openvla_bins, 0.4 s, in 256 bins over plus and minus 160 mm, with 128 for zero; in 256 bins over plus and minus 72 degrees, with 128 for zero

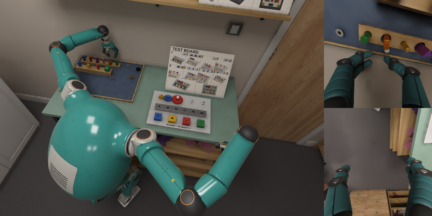R 287 234 857, -5 60 80, 17 -79 60, 126, tips 0 -75 146, 12 74 147, -12 74 147. L -379 -401 1445, 1 41 91, -100 0 1, 25, tips 0 22 145, 12 -20 147, -12 -21 146. Base. Camera 1824, 5 -60 -80

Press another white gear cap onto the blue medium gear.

128 128 128 128 128 128 255 128 128 128 128 128 128 128 128 128 108 128 151 129 127 123 51 128 128 128 128 128 128 128 128 128 128 128 128
